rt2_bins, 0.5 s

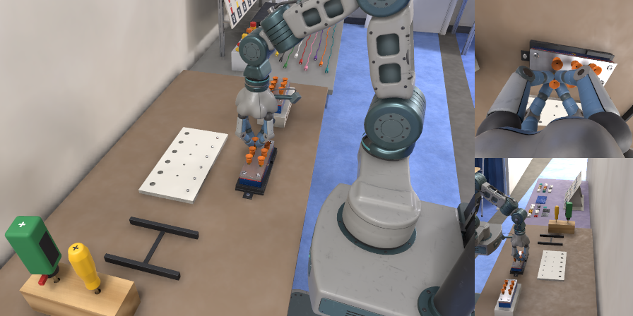R 384 -203 79, 0 0 -100, 54 84 0, 10, tips 0 -13 156, 15 0 156, 0 15 157, -14 0 157. Base. Camera 164 562 654, 26 -73 -63, -94 -33 -1

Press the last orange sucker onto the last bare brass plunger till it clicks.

0 128 128 124 128 128 128 255 128 128 128 128 128 128 128 128 128 128 128 128 128 128 128
